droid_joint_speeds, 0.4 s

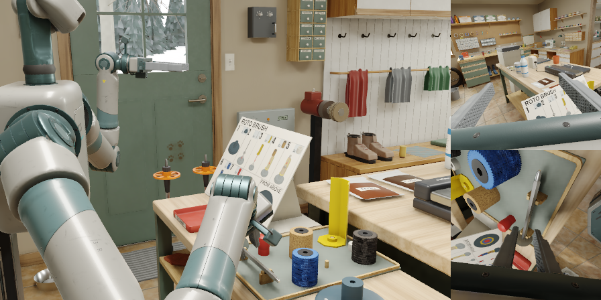R joints 34 55 -36 137 -105 68 130, 473 -139 74, 26 66 -71, -84 -21 -51, 30. L joints 13 54 66 131 -87 88 7, 418 523 440, 96 -28 -7, -28 -96 2, 128. Torso joints 625. Base. Camera 237 -1045 511, 20 95 -22, 98 -21 -1

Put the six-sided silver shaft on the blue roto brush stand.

[0.00, -0.01, 0.00, 0.00, -0.01, 0.00, 0.00, 0.77, 0.00, 0.00, 0.00, 0.00, 0.00, 0.00, 0.00, 0.00, 0.000, 0.000, 0.000, 0.000]
